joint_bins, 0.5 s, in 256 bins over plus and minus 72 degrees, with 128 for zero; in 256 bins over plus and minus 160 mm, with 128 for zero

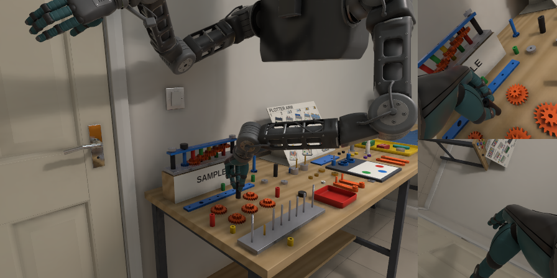R joints 63 11 -46 79 0 -80 -29, 745 -135 534, 53 -72 -44, 75 64 -15, 96, tips 15 -12 123, 21 106 124, 4 106 125, -13 107 122. L joints 18 20 -70 93 54 -57 -55, 254 -74 61, 0 -1 -100, 33 94 -1, 10, tips 15 -33 124, 24 -59 126, 6 -58 125, -10 -41 57. Torso joints 634. Base. Camera 923 579 451, -62 -75 -23, -77 64 -2

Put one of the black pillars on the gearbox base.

128 128 128 128 128 128 128 255 128 128 128 128 128 128 128 128 128 128 128 128 121 154 131 163 126 124 137 0 128 128 128 128 128 128 128 128 128 128 128 128 128 128 128 128
